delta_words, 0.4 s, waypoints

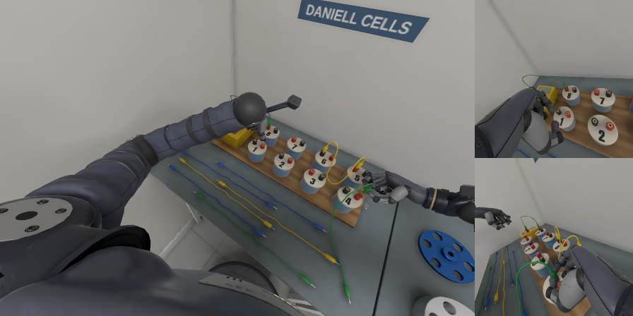R 398 510 252, -84 55 -4, -5 0 100, 2, tips 18 34 106, 18 58 108, 6 44 65, -10 42 58, -21 41 53. L 83 434 428, 26 97 2, 8 0 -100, 9, tips 18 -30 106, 18 -64 108, 6 -44 74, -10 -40 66, -21 -39 59. Base. Camera 643, 0 80 60, 100 0 0

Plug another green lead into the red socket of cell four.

R left 1 down 7 away 2 tipleft 1 close 2t500504499i501494497m500500499r499500499l500500499 L right 0 close 1t501500500i500500500m499500500r500500500l499500499 B500500500
